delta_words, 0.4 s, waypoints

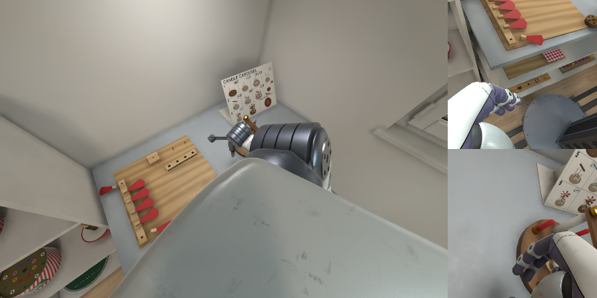R 44 622 421, 4 98 -17, -3 17 98, 27, tips 15 26 124, 24 68 126, 6 68 126, -10 40 66, -22 39 60. L -262 515 -301, 68 74 1, 41 -37 -83, 96, tips 15 12 123, 21 -106 124, 4 -106 125, -13 -107 122, -28 -104 102. Base. Head -58 55. Camera 1521, 0 82 57, 100 0 0

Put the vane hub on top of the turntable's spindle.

R left 34 down 31 near 55 tipaway 3 cw 8 tipright 2 open 1t500500500i500500500m500500500r500500500l500500500 L right 0 B500500500 E500500
